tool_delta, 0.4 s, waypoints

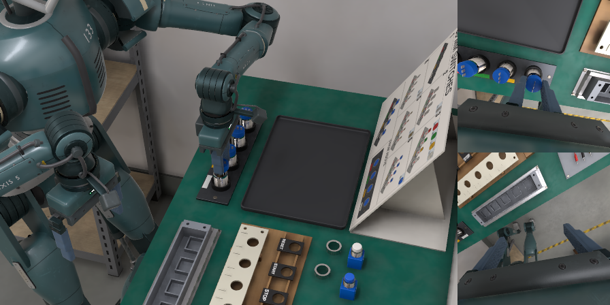R -270 954 839, 0 100 0, -57 0 -82, 110. L -65 1121 1163, 1 100 0, -32 0 -95, 28. Base. Camera 1195, -3 68 73, 100 4 0

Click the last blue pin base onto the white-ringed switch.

R500500500 L496500504501499494489
